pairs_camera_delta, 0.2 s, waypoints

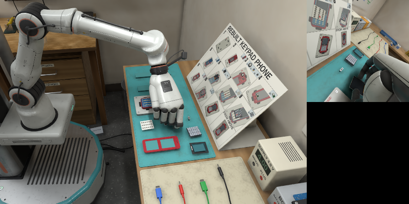R 65 72 937, -1 73 69, 33 65 -68, 19, tips 24 37 155, 24 94 156, 9 62 99, -14 57 89, -30 57 80. Base. Camera 704, 2 -72 -69

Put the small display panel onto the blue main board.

position x=+0 y=+0 z=+0 grip=-15 thumb thumb_x=+0 thumb_y=+4 thumb_z=-1 index index_x=+0 index_y=-2 index_z=-1 middle middle_x=+0 middle_y=+0 middle_z=-4 ring ring_x=-1 ring_y=+1 ring_z=-4 little little_x=+0 little_y=+1 little_z=-3 | base forward=+0 left=+0 turn_left=+0.0
